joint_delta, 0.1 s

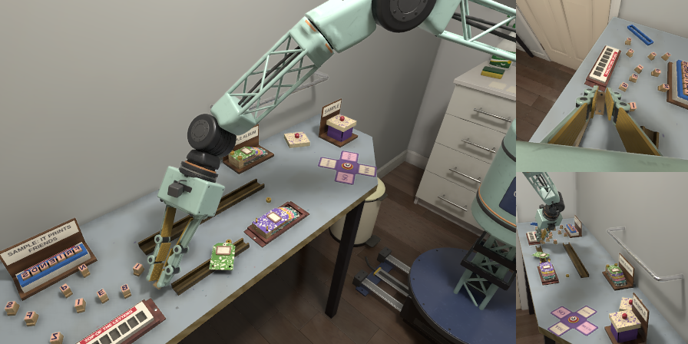R joints 35 68 65 62 34 -99, 1056 -514 61, 63 16 -76, 24 -97 -1, 19. Torso joints 158. Camera 1249 4 726, -56 -58 -59, -72 69 1

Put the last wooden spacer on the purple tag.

R496476551521458536495
